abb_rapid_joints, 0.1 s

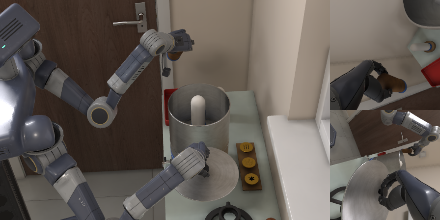R joints 60 64 -48 85 91 -93 -87, 527 -304 302, 50 2 -87, -4 100 0, 23, tips 15 27 124, 24 64 124, 6 66 125, -10 43 56, -22 41 51. L joints -36 64 29 79 -67 -83 -35, 617 208 371, 4 72 -69, -100 6 0, 39, tips 15 -20 124, 24 -74 125, 6 -74 125, -11 -43 56, -22 -41 51. Torso joints 554. Base. Camera 161 -1295 1569, 18 70 -69, 95 -30 -5
T_ROB_R: MoveAbsJ [60.4,64.3,-47.8,85.0,90.5,-93.1,-87.1], vmax, fine, tool0;
T_ROB_R: g_MoveTo 23.5;
T_ROB_R: Set_thumb [15.0,26.6,124.1];
T_ROB_R: Set_index [24.0,64.1,124.5];
T_ROB_R: Set_middle [5.9,66.0,124.5];
T_ROB_R: Set_ring [-10.0,42.9,55.9];
T_ROB_R: Set_little [-21.8,41.4,50.8];
T_ROB_L: MoveAbsJ [-36.4,64.3,29.5,79.0,-66.7,-83.0,-34.9], vmax, fine, tool0;
T_ROB_L: g_MoveTo 38.6;
T_ROB_L: Set_thumb [14.9,-20.3,124.2];
T_ROB_L: Set_index [23.5,-73.6,125.3];
T_ROB_L: Set_middle [5.8,-74.3,125.3];
T_ROB_L: Set_ring [-10.5,-43.3,55.7];
T_ROB_L: Set_little [-22.0,-41.4,50.9];
Set_torso [553.8];
Set_base [0.0,0.0,0.0];

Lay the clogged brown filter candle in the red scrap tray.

T_ROB_R: MoveAbsJ [60.5,64.3,-47.7,85.1,90.6,-93.1,-87.0], vmax, fine, tool0;
T_ROB_R: g_MoveTo 9.0;
T_ROB_R: Set_thumb [14.4,41.5,120.1];
T_ROB_R: Set_index [23.2,60.4,123.5];
T_ROB_R: Set_middle [5.6,56.1,120.7];
T_ROB_R: Set_ring [-10.1,42.5,56.0];
T_ROB_R: Set_little [-21.3,41.2,50.9];
T_ROB_L: MoveAbsJ [-35.9,55.0,31.5,83.9,-60.7,-77.2,-36.9], vmax, fine, tool0;
T_ROB_L: g_MoveTo 23.7;
T_ROB_L: Set_thumb [16.9,-50.3,115.2];
T_ROB_L: Set_index [21.5,-57.5,122.1];
T_ROB_L: Set_middle [5.5,-58.6,120.1];
T_ROB_L: Set_ring [-10.3,-42.9,55.6];
T_ROB_L: Set_little [-21.3,-40.6,51.5];
